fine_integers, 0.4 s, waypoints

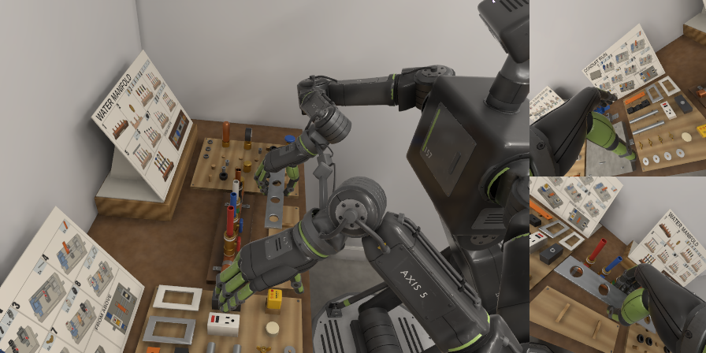R 448 -60 995, 1 0 -100, 99 -13 1, 35, tips 15 22 124, 21 72 125, 4 73 125, -12 72 122, -28 70 109. L 519 300 1112, 0 0 -100, -100 0 0, 96, tips 15 12 123, 21 -106 124, 4 -106 125, -13 -107 122, -28 -104 102. Base. Camera 584 650 1635, -11 -76 -64, -99 8 8
44754,-6019,99513,23593,20664,69,3510,1522,2240,12398,2057,7241,12493,403,7260,12478,-1200,7235,12156,-2804,6977,10932,51905,29962,111213,22205,-22201,-25,9600,1504,1197,12309,2111,-10565,12424,399,-10618,12530,-1256,-10691,12154,-2814,-10436,10223,0,0,0

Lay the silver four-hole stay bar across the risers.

53945,-7588,103966,23514,20763,31,2053,1558,3940,12000,2058,6244,12293,418,6803,12366,-1234,6952,12124,-2796,6964,10931,51890,29924,111256,22208,-22207,-18,9600,1502,1195,12310,2112,-10563,12425,399,-10616,12531,-1257,-10692,12153,-2815,-10435,10223,-1,-2,1
